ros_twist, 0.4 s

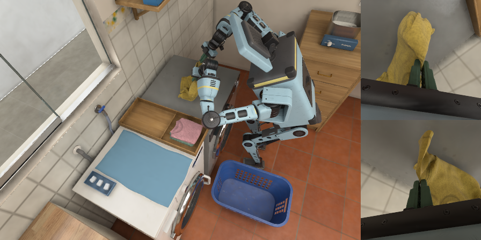R 542 -92 1012, 52 19 -83, -70 66 -28, 2. L 545 98 1015, 52 -20 -83, 83 33 44, 5. Base. Camera 250 1072 2023, 24 -53 -82, -95 -28 -10

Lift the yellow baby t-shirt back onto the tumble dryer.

right_twist: {linear: {x: -0.094, y: -0.001, z: -0.096}, angular: {x: -0.07, y: 0.24, z: 0.04}}
right_gripper: {position: 0.003}
left_twist: {linear: {x: -0.094, y: 0.000, z: -0.097}, angular: {x: 0.03, y: 0.26, z: 0.02}}
left_gripper: {position: 0.007}
cmd_vel: {linear: {x: 0.000, y: 0.000}, angular: {z: 0.000}}
